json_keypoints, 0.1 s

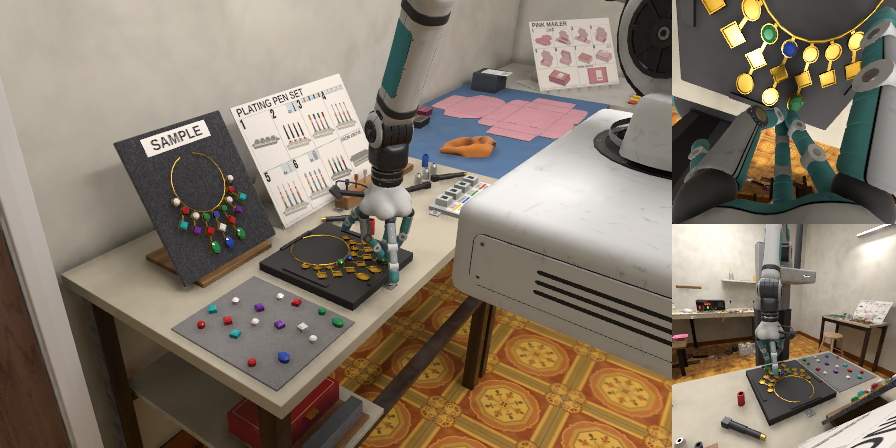R 540 -244 800, 0 -1 -100, -45 -89 1, 0, tips 0 -7 147, 106 -34 135, 6 5 151, -7 6 149, -106 -35 134. Base. Camera -3 551 1371, 57 -68 -47, -77 -64 0
{"arm": {"points": [539.5, -243.1, 920.3, 544.0, -234.8, 800.2, 535.0, -252.7, 800.3], "thumb": [0.0, -7.2, 146.7], "index": [105.6, -34.2, 135.3], "middle": [5.9, 4.5, 150.6], "ring": [-6.9, 5.5, 149.1], "little": [-106.5, -34.8, 134.5]}, "base": [0.0, 0.0, 0.000]}

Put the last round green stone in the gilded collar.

{"arm": {"points": [540.8, -220.7, 920.3, 549.7, -203.3, 800.2, 531.7, -239.4, 800.4], "thumb": [0.0, -20.6, 147.3], "index": [112.7, -36.7, 129.7], "middle": [12.1, 16.3, 147.2], "ring": [-9.9, 13.2, 146.1], "little": [-112.8, -36.4, 129.0]}, "base": [0.1, -0.1, 0.000]}
